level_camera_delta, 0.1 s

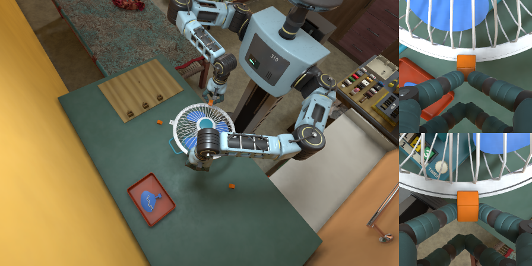R 146 748 549, -5 100 2, -97 -5 22, 12, tips 19 -12 130, 19 16 130, -19 4 130, -19 -5 130. L 73 733 221, -5 100 0, 98 5 -21, 2, tips 18 10 129, 19 -9 129, -19 -5 128, -19 5 128. Base. Camera 971, 10 89 43, 99 -11 0

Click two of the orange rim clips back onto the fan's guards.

R500508501501500500488t500528483i499456465m500460461r500540463 L500509500500500499498t500474483i500539468m500534471r500466471 B500500500
